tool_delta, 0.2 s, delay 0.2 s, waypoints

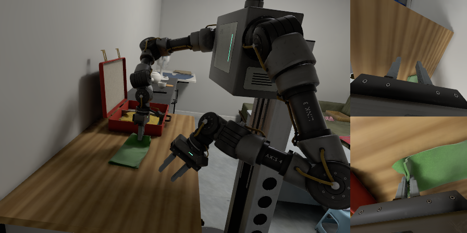R -123 472 1069, -2 99 -12, -16 -12 -98, 8. L 19 400 652, -57 82 4, -82 -57 5, 40. Base. Camera 520, 3 31 95, 99 -10 0

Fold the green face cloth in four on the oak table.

R500526475499500500498 L500500500501500499500 B500500501
